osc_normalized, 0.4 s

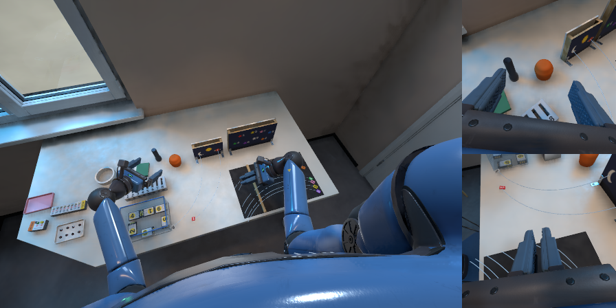R 445 -177 103, 15 79 -60, 99 -12 9, 12. L 579 194 168, 69 -51 -51, -67 -72 -17, 94. Base. Head -16 57. Camera 98 -19 893, 52 -15 -84, -28 -96 0

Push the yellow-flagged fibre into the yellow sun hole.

[-0.218, -0.084, -0.111, -0.145, -0.126, 0.412, 0.74, 0.000, 0.000, 0.000, 0.000, 0.000, 0.000, -1.00, 0.000, 0.000, 0.000, 0.000, 0.000]
